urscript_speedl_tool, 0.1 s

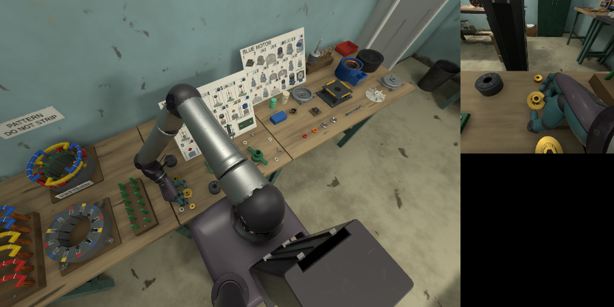R -190 835 268, 55 83 12, 22 0 -98, 31, tips 16 15 107, 16 79 108, 6 43 74, -10 40 66, -21 39 59. Base. Head -31 60. Camera 834, 0 87 50, 100 0 0

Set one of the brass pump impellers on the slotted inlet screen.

speedl(in_tool([0.000, 0.000, 0.000, 0.00, 0.00, 0.00]), a=5)
rq_move(184)
set_thumb([0.003, 0.046, -0.017])
set_index([0.001, -0.047, -0.010])
set_middle([0.000, 0.000, 0.000])
set_ring([0.000, 0.000, 0.000])
set_little([0.000, 0.000, 0.000])
set_base([0.000, 0.000, 0.00])
set_head([0.00, 0.00])
